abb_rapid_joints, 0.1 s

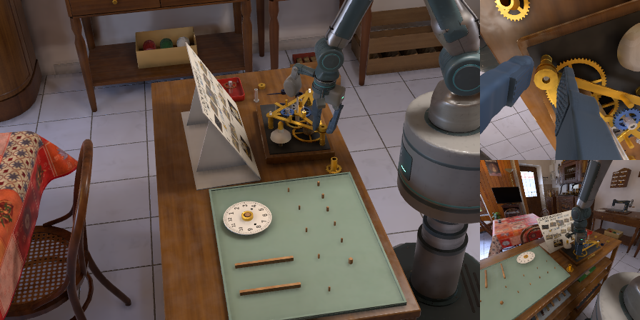R joints 3 21 135 -8 19 121, 425 -32 102, 9 -5 -99, 89 -45 10, 31. Torso joints 165. Base. Camera 555 1607 1242, 5 -79 -61, -100 -3 -5
MoveAbsJ [3.0,21.0,135.0,-8.2,18.8,121.4], vmax, fine, tool0;
g_MoveTo 30.6;
Set_torso [164.9];
Set_base [0.0,0.0,0.0];

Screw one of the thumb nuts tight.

MoveAbsJ [3.9,20.9,135.2,1.5,17.9,85.9], vmax, fine, tool0;
